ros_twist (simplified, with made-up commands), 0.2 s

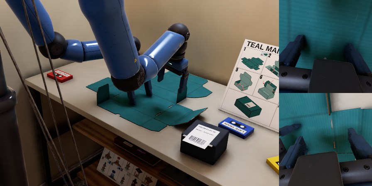R 555 -110 107, 12 16 -98, 4 -99 -16, 94. L 514 9 18, 0 -26 -97, -100 0 0, 93. Base. Camera -430 -801 680, 67 58 -46, 66 -75 2

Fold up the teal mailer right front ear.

right_twist: {linear: {x: -0.225, y: -0.125, z: -0.055}, angular: {x: -0.19, y: 0.03, z: -0.04}}
right_gripper: {position: 0.094}
left_twist: {linear: {x: 0.000, y: 0.000, z: 0.000}, angular: {x: 0.00, y: 0.00, z: 0.00}}
left_gripper: {position: 0.094}
cmd_vel: {linear: {x: 0.000, y: 0.000}, angular: {z: 0.00}}
